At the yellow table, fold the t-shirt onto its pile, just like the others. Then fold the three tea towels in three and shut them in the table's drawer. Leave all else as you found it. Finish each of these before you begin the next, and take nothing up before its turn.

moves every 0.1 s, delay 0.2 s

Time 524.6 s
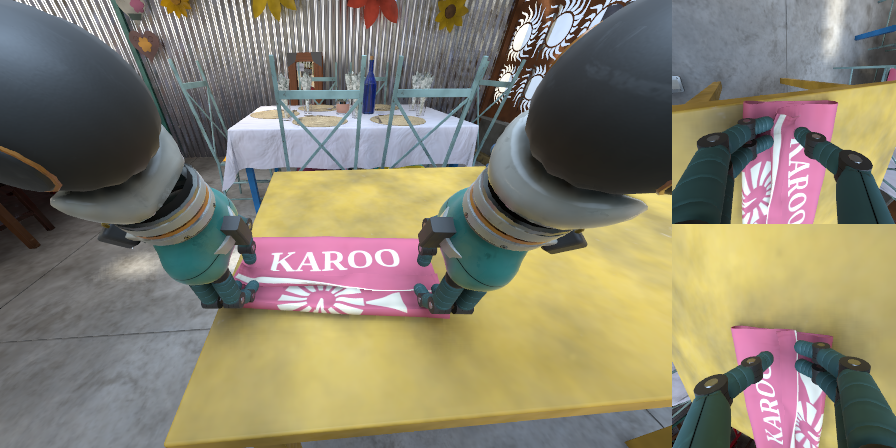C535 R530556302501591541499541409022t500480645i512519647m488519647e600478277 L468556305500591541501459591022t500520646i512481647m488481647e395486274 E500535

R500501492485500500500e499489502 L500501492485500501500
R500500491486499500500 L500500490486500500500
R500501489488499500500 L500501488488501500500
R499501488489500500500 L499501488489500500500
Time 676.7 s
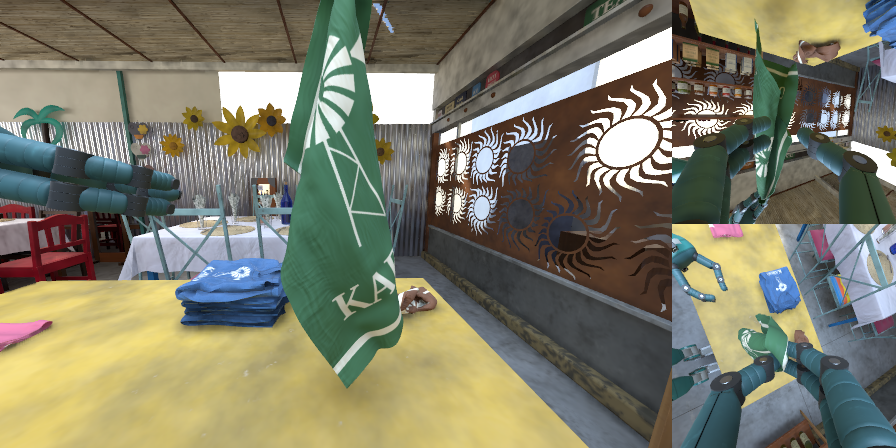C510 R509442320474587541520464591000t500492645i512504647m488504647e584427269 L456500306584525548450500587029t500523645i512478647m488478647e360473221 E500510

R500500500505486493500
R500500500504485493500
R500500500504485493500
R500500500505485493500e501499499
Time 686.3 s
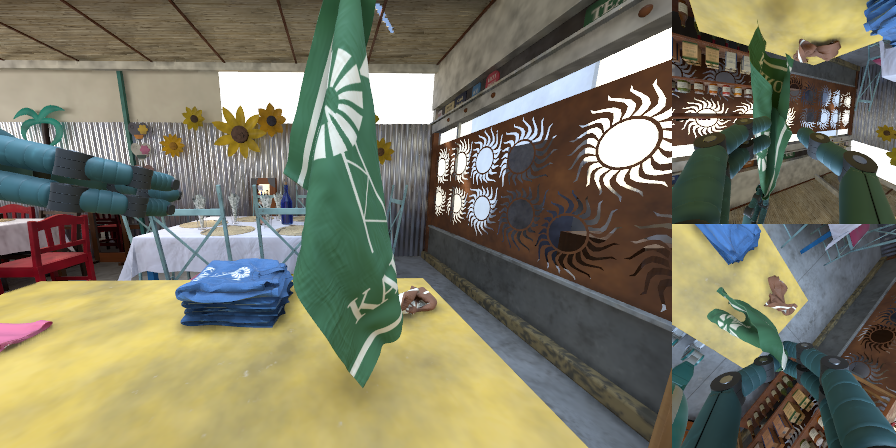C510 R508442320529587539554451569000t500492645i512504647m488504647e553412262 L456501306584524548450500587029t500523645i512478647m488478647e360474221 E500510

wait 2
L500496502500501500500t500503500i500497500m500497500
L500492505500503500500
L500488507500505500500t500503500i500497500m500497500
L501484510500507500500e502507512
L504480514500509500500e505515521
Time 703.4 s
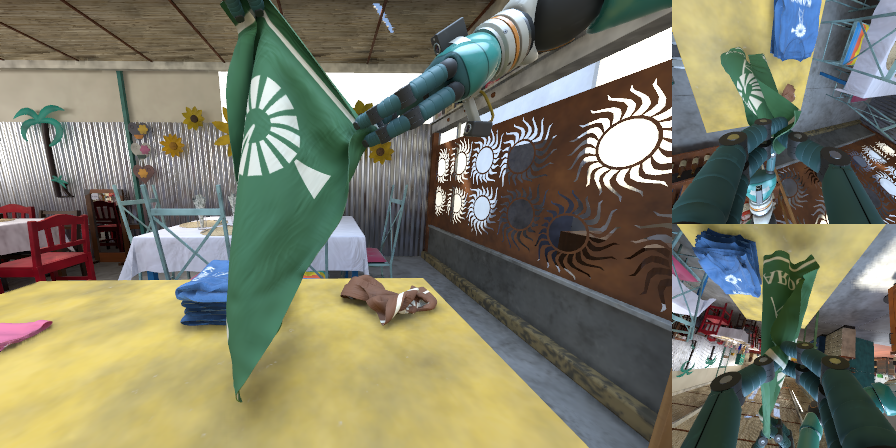C510 R510484323415553502510520402000t500491644i512507645m488506645e609450266 L473448323523587543491458590000t500500643i512496647m488496648e404436269 E500510

Rt500482501m500518501
Rt500493501i500508501m500508501
Rm500503500
Rt500501500
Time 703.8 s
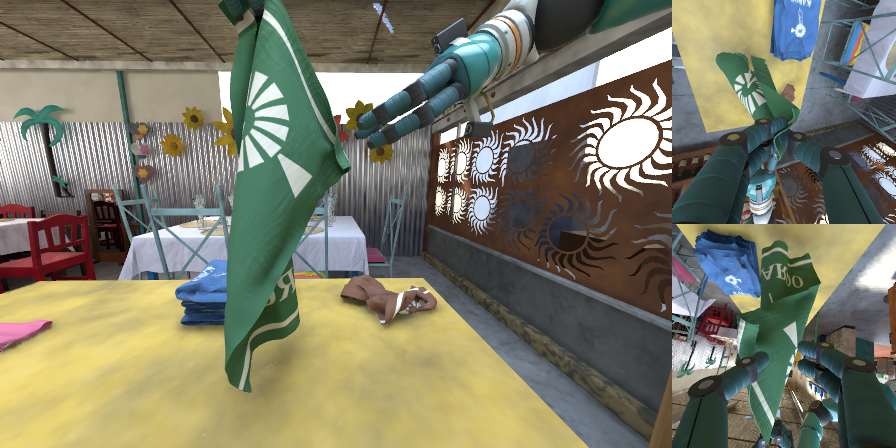C510 R510484323415553502510519402035t500473646i512525647m488525647e609450266 L473447323523587543491458590000t500500643i512496647m488496648e403436269 E500510

hold
hold
hold
R500500500
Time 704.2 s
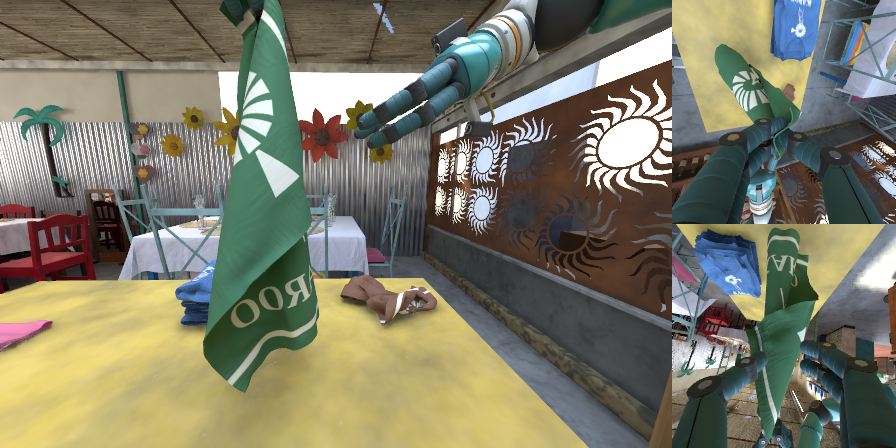C510 R510484323415553502510519402035t500474645i512526647m488525647e609450266 L473447323523587543491458590000t500500643i512496647m488496648e403436269 E500510

R502501500499500501500
R506503500498500502500
R510505500498500503500
R512507499497501504500
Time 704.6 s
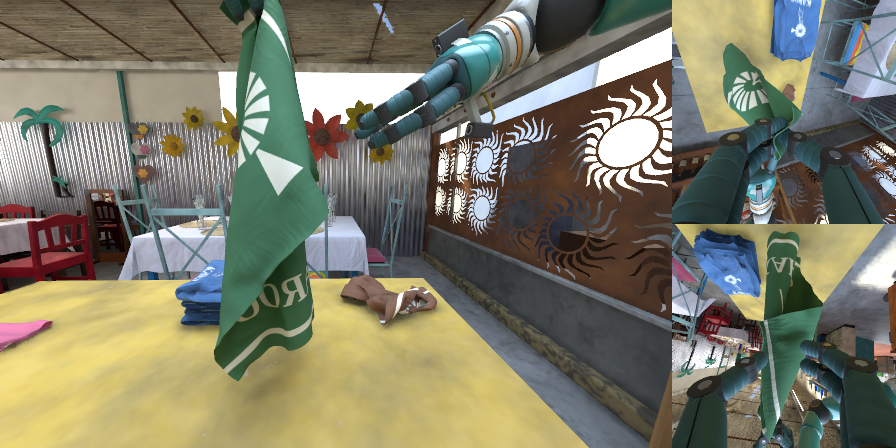C510 R512485323414551501509518402035t500474645i512526647m488525647e610451266 L473448323523587543491458590000t500500643i512496647m488496648e404436269 E500510

R515510499496502506500
R518511499495502507500
R519513499495501507500
R518514499496502508500e512514492
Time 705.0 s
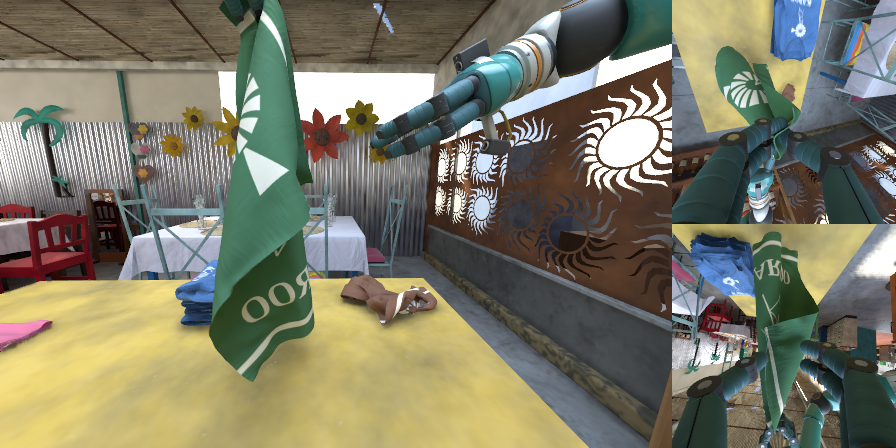C510 R517488322411545500506513401035t500474645i512526647m488525647e614456263 L473447323523587543491458590000t500500643i512496647m488496648e403436269 E500510

R517516499496503508500
R517517499496503507500
R516517499496503506500 L500499499
R515517499496503506500
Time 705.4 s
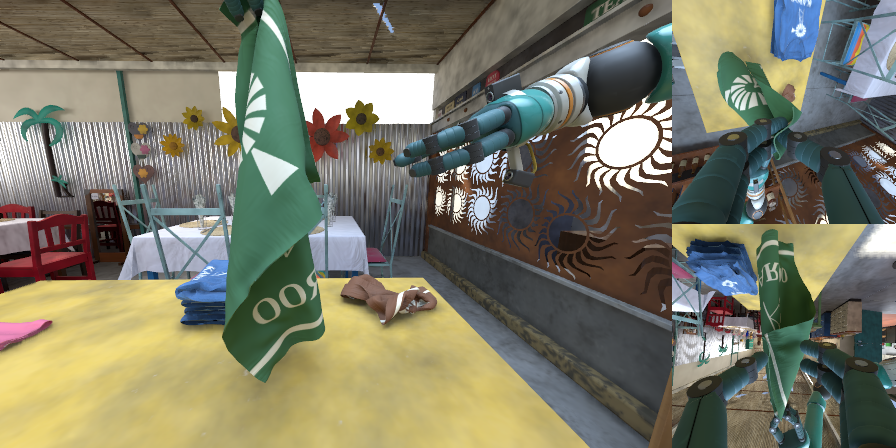C510 R526495322406533502501507400035t500474645i512526647m488525647e620462259 L473447323524587543491458590000t500500643i512496648m488496648e403436269 E500510

R512515498496502506500
R510513499497501505500
R507510499498501503500
R505508499498501502500
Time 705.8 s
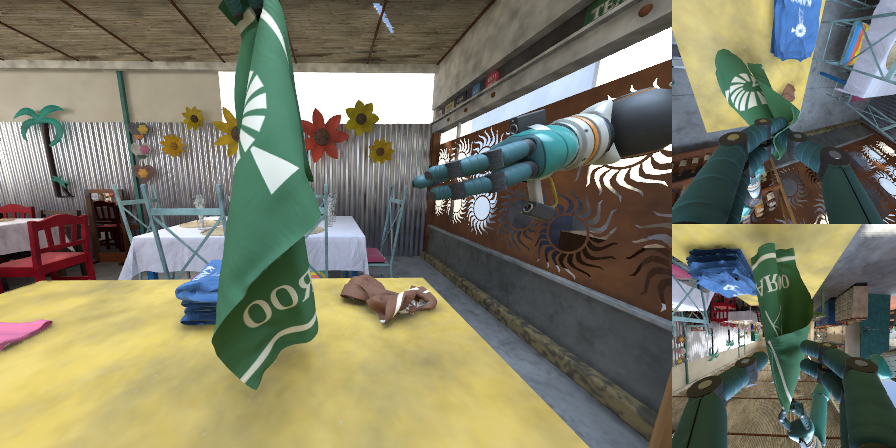C510 R530500321404526503498502400035t500474645i512526647m488525647e623468257 L473447323524587543491458590000t500500643i512496648m488496648e403436269 E500510

hold
hold
hold
hold
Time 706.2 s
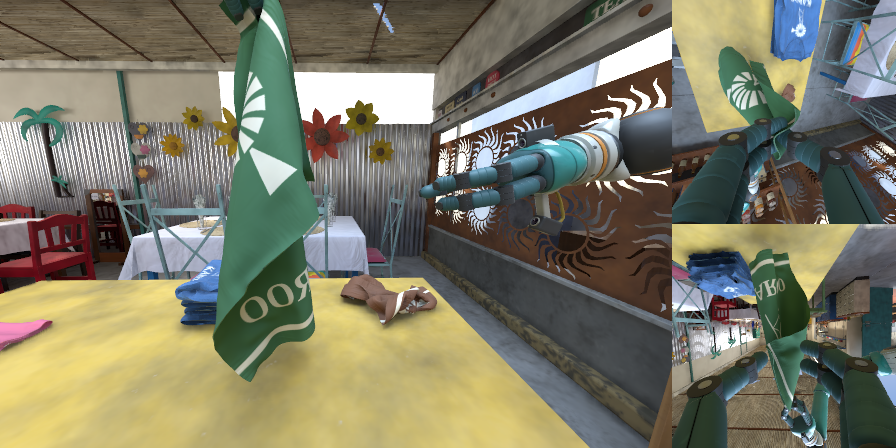C510 R531502321403525503497500400035t500474645i512526647m488525647e623470256 L473447323523587543491458590000t500500643i512496648m488496648e403436269 E500510

hold
hold
hold
hold
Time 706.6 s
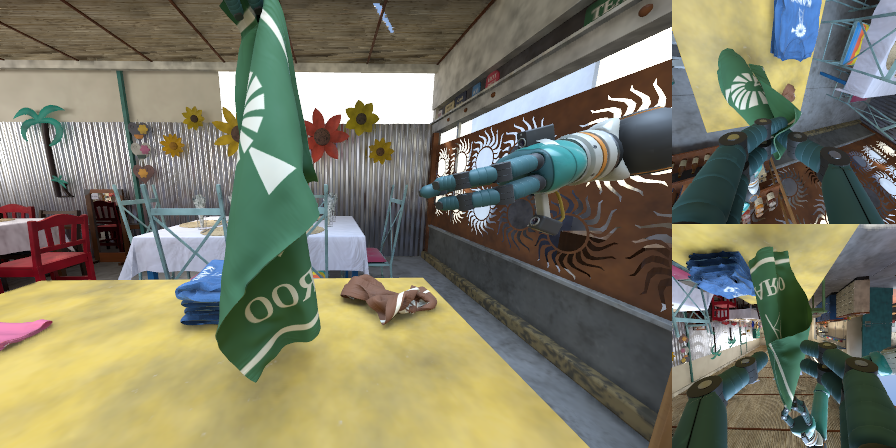C510 R531502321403525503497500400035t500474645i512526647m488525647e623470256 L473447323523587543491458590000t500500643i512496648m488496648e403436269 E500510

hold
hold
hold
hold
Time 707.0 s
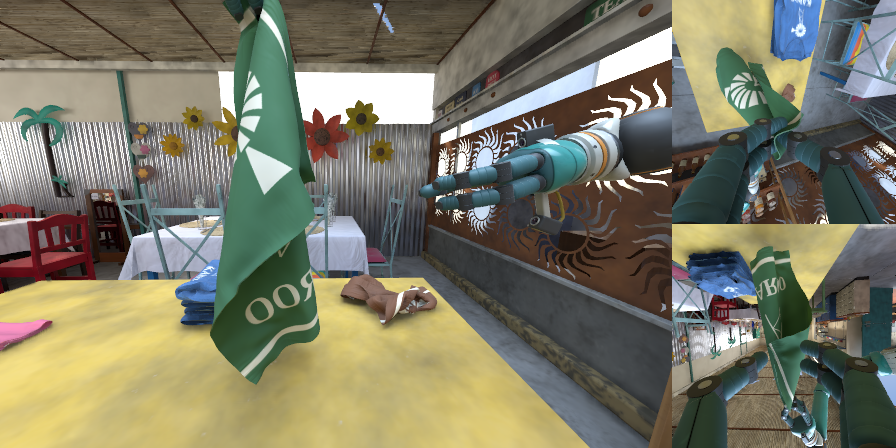C510 R531502321403525503497500400035t500474645i512526647m488525647e623470256 L473447323523587543491458590000t500500643i512495648m488496648e403436269 E500510

hold
hold
hold
hold
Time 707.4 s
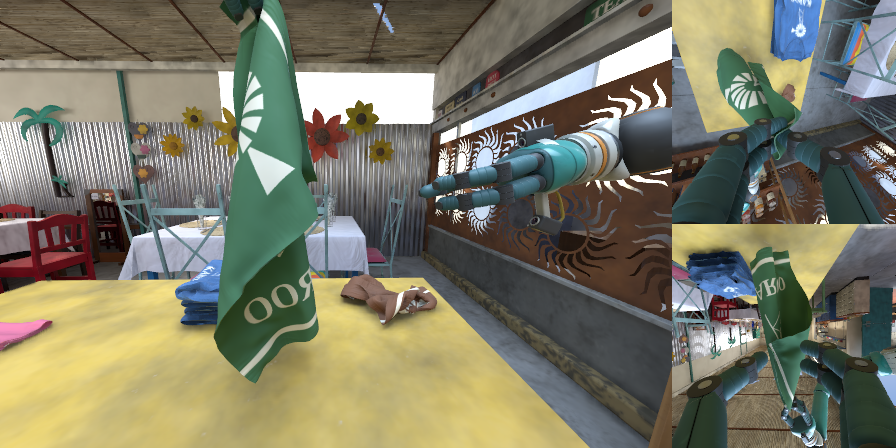C510 R531502321403525503497500400035t500474645i512526647m488525647e623470256 L473447323523587543491458590000t500500643i512495648m488496648e403436269 E500510

hold
hold
hold
hold
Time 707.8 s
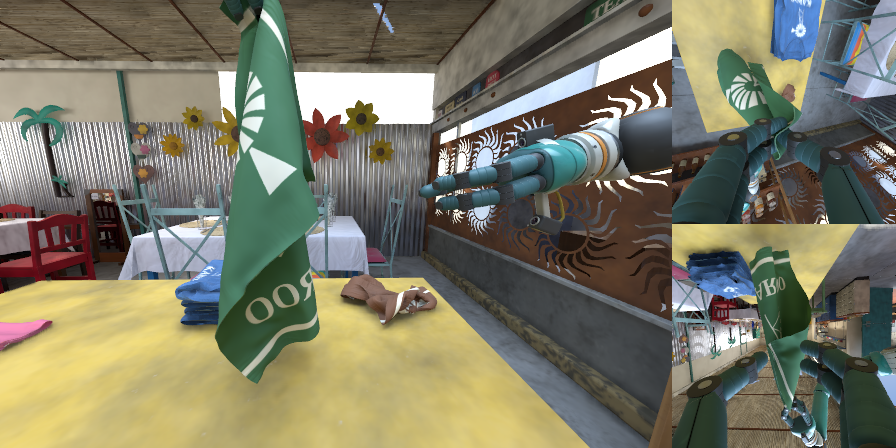C510 R531502321403525503497500400035t500474645i512526647m488525647e623470256 L473447323524587543491458590000t500500643i512496648m488496648e403436269 E500510

hold
hold
hold
hold
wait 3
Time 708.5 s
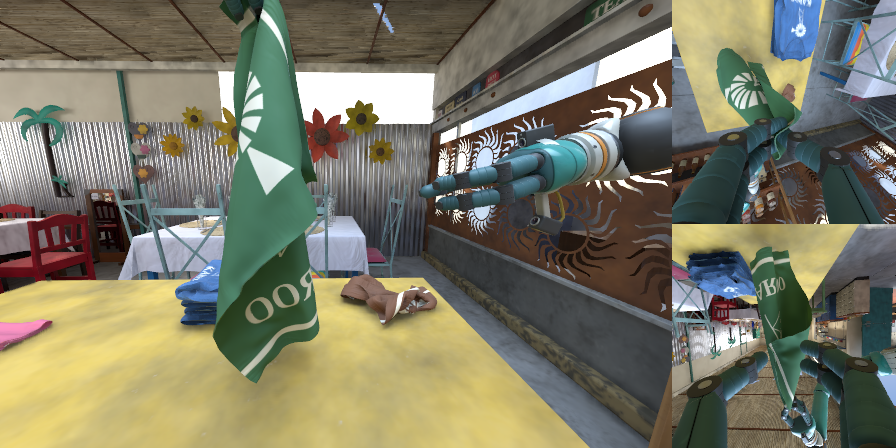C510 R531502321403525503497500400035t500474645i512526647m488525647e623470256 L473447323524587543491458590000t500500643i512496648m488496648e403436269 E500510

hold
hold
hold
hold
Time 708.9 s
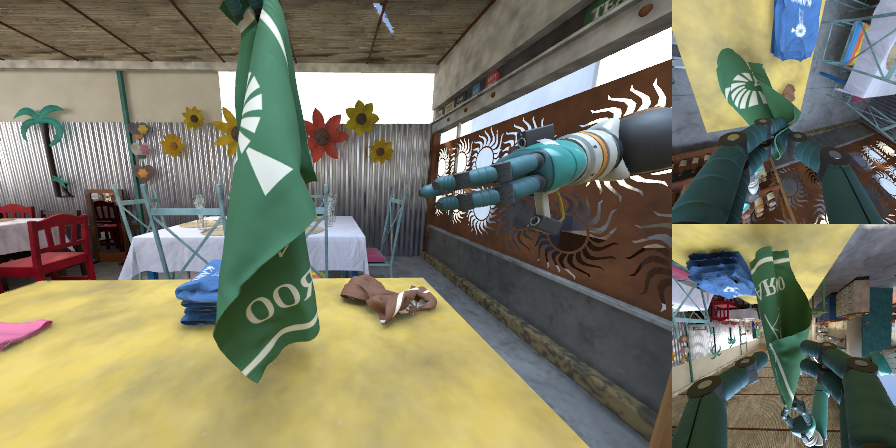C510 R531502321403525503497500400035t500474645i512526647m488525647e623470256 L473447323523587543491458590000t500500643i512495648m488496648e403436269 E500510

hold
hold
hold
hold
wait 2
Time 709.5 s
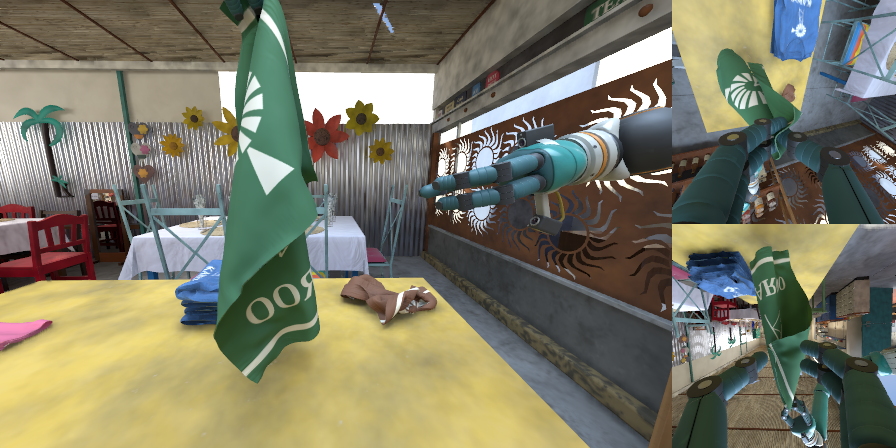C510 R531502321403525503497500400035t500474645i512526647m488525647e623470256 L473447323524587543491458590000t500500643i512495648m488496648e403436269 E500510

hold
hold
hold
hold
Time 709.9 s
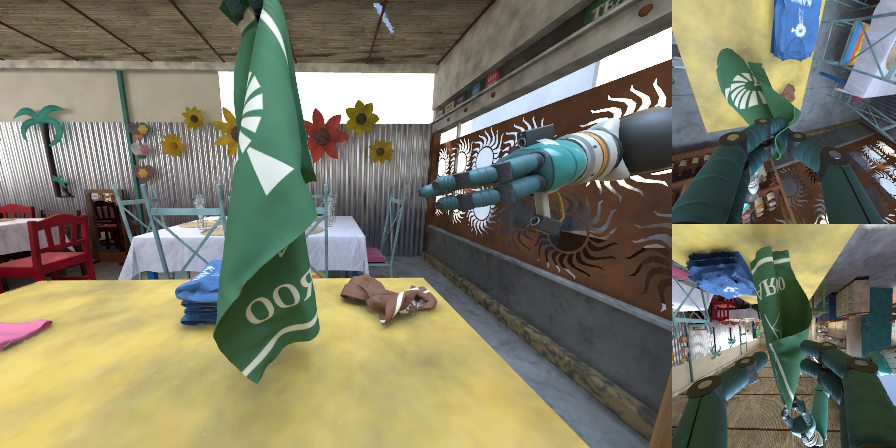C510 R531502321403525503497500400035t500474645i512526647m488525647e623470256 L473447323523587543491458590000t500500643i512496648m488496648e403436269 E500510

hold
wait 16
L500500500500502500500
L500500500500503500500
L500500501500504500500
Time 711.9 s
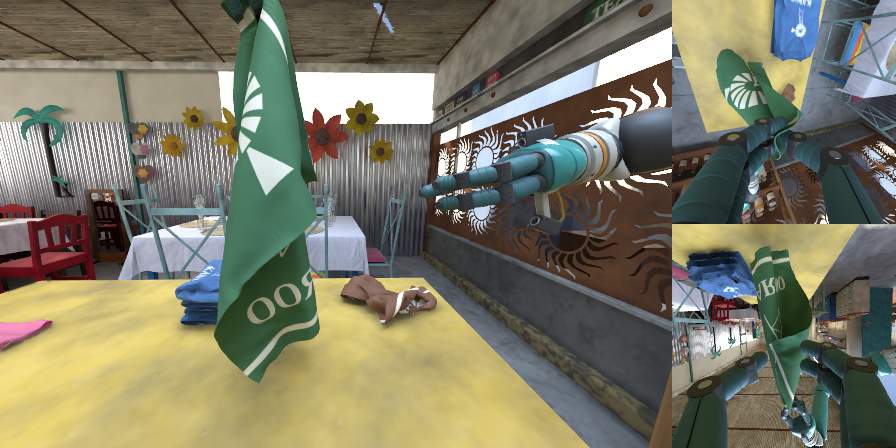C510 R531502321403525503497500400035t500474645i512526647m488525647e623470256 L473447323524587543492458590000t500500643i512496647m488496648e403436269 E500510

L500499501500506500500
L500500501500507500500
L500500501500508500500
L499500501500510500500
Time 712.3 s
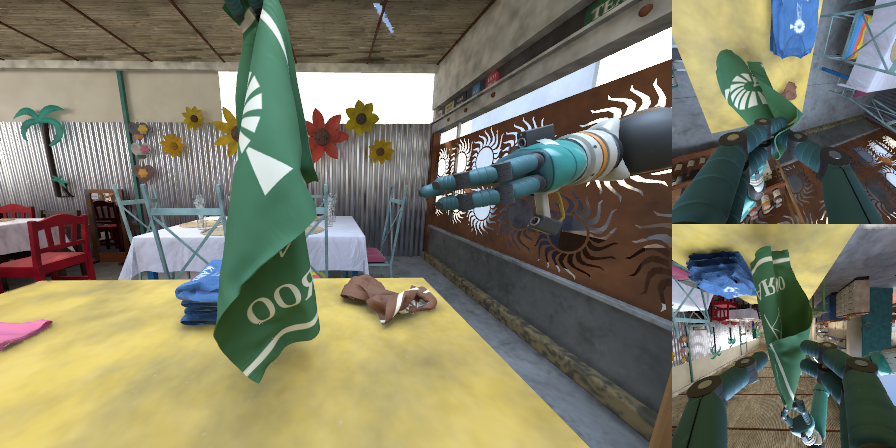C510 R531502321403525503497500400035t500474645i512526647m488525647e623470256 L473447323527587540500458591000t500500643i512495648m488496647e403437270 E500510

L500500502500511500500e498502499
L500500502500511499500
L500499501500511499500
R500502500 L499501502500511500500
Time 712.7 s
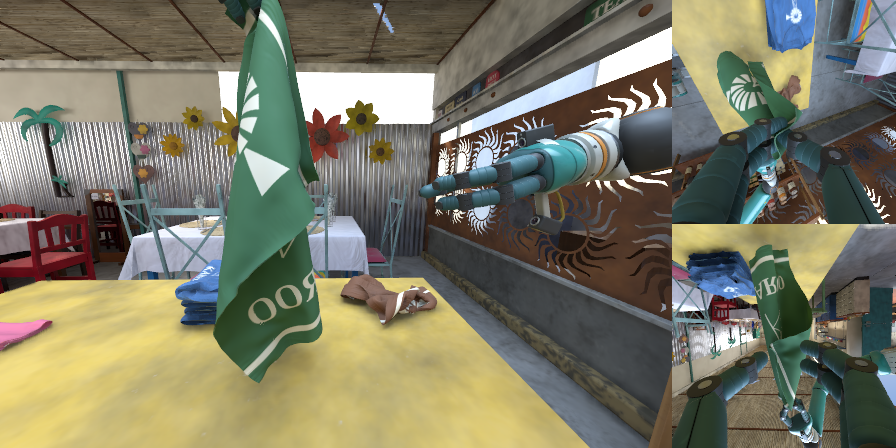C510 R531502321403525503497500400035t500474645i512526647m488525647e623470256 L473447324533587536514458590000t500500643i512496648m488496647e402439270 E500510

L500500502500512500500
L500500502500512500500
L500500501500511500500
L500500501500511500500
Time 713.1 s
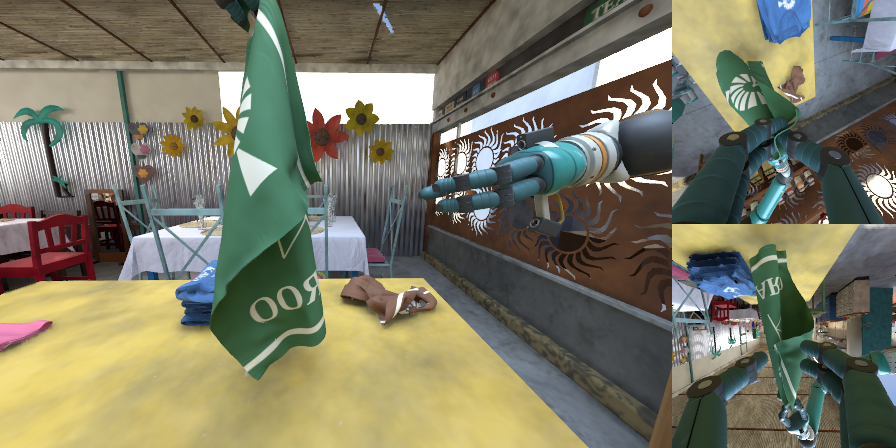C510 R532503321403525503497500400035t500474645i512526647m488525647e623470256 L473448324539587529529458586000t500500643i512496648m488496647e403441271 E500510

L500500501500511500500
L500500502500511500500
L500500502500511500500
L501500502500511500500
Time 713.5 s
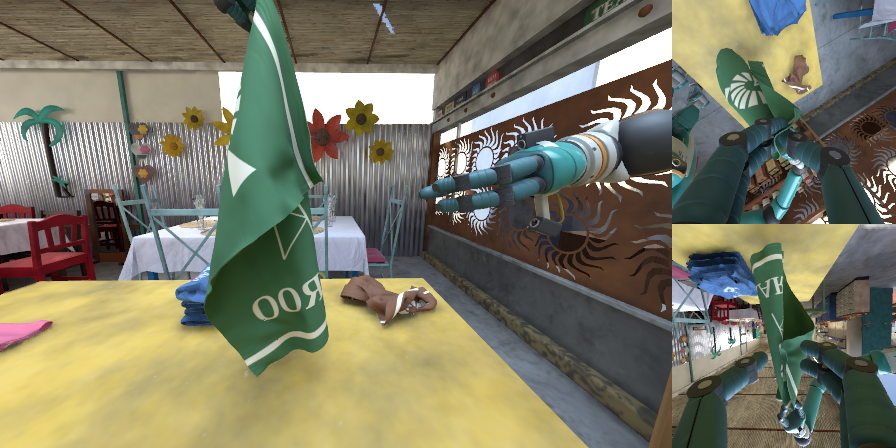C510 R531503321403525503497500400035t500474645i512526647m488525647e623470256 L473448325543587522543458580000t500500644i512496648m488496647e404442273 E500510

L500500501500509500500
L500500501500507500500
L500500501500506500500
L500500501500505500500
